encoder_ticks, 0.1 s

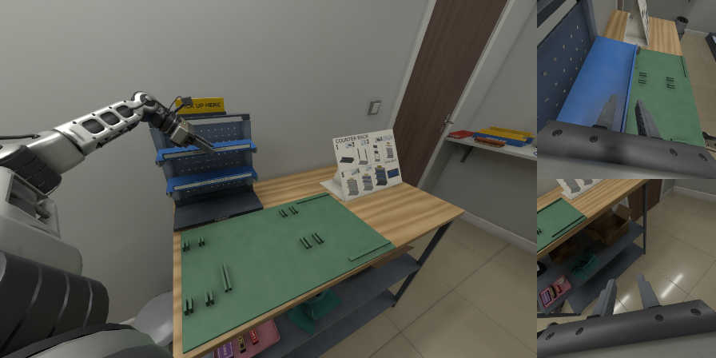R joints 23 108 -59 120 141 -7 123, 392 -394 125, 67 32 -67, 42 -91 0, 35. L joints 110 87 -96 70 -58 71 -54, 476 545 302, 63 -38 -68, -55 -83 -5, 32. Torso joints 468. Base. Head 35 30. Camera 114 52 517, 71 50 -50, 57 -82 0
2306,3272,1378,3408,3649,1974,3445,35,3296,3039,951,2842,1387,2859,1429,32,468,0,0,2048,2445,2388

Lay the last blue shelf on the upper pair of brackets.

2305,3272,1379,3408,3648,1974,3445,35,3296,3040,951,2843,1388,2858,1428,35,468,0,0,2048,2443,2388
